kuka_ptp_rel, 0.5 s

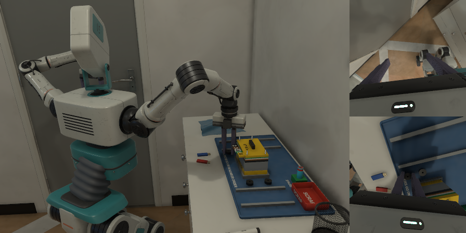R joints 14 133 -33 117 -54 63 -9, 287 -492 27, 0 0 -100, 16 -99 0, 23. L joints -12 117 39 114 -55 100 -141, 334 338 157, 0 0 -100, 0 -100 0, 128. Torso joints 203. Base. Camera -716 -867 610, 79 50 -37, 52 -85 -6

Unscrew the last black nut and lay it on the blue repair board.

R: PTP_REL {A1 -0.49, A2 -0.47, A3 -0.39, A4 0.25, A5 -0.67, A6 -0.91, A7 0.56}
R: GRIP(34.3)
